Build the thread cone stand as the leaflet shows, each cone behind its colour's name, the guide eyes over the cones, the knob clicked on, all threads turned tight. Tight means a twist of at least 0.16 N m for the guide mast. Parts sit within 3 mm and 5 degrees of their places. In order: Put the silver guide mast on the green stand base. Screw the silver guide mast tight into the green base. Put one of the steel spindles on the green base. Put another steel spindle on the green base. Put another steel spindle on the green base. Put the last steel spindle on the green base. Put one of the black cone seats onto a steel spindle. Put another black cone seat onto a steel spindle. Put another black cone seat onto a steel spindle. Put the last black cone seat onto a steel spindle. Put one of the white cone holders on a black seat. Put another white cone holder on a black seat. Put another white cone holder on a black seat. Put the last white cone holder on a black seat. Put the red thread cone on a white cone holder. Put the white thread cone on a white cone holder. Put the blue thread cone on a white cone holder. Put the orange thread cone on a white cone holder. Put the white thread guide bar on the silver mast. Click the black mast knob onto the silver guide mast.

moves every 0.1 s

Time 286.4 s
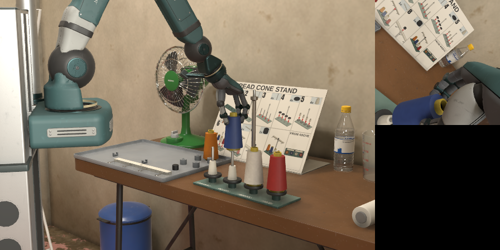C511 R534570640511598486578500562035t515521624i524571625m506571625e459449604

R500531501
R500534501
R500534500
R499532500
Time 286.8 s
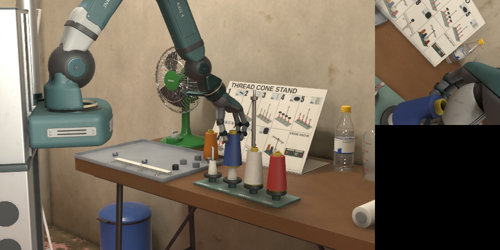C511 R533585641511598486578500562035t515521624i524571625m506571625e470455609

R500524500
R500516500
R500508500
hold
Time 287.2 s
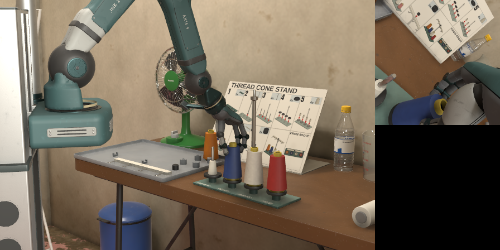C511 R533593641511598486578500562035t515521624i524571625m506571625e476459612

R499500500
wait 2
Rt501510498i500495499m500495499
Rt500503500i500498500m500498500
Rt500499500i500501500m500501500
Rt500497500i500503500m500503500
